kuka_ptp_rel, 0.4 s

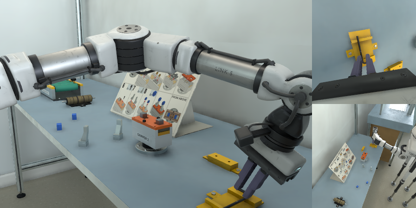R joints -2 104 104 79 -105 -103 103, 707 -264 843, -9 39 -91, -5 92 40, 12. Torso joints 550. Base. Camera 263 -594 1141, 55 80 -24, 82 -57 0

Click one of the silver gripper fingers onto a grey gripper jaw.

PTP_REL {A1 -22.65, A2 3.71, A3 -9.89, A4 25.36, A5 8.41, A6 19.16, A7 -17.25}
GRIP(15.4)
